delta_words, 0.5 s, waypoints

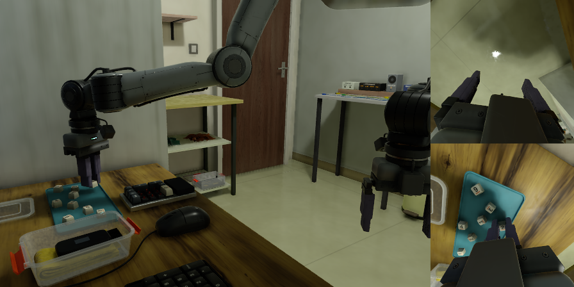R -310 273 739, 0 100 0, 43 0 90, 17. L 329 288 527, 0 100 0, -97 0 23, 94. Base. Camera 308, 0 24 97, 100 1 0

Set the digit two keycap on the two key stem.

R right 46 up 21 near 13 ccw 18 close 5 L right 0 B500500500
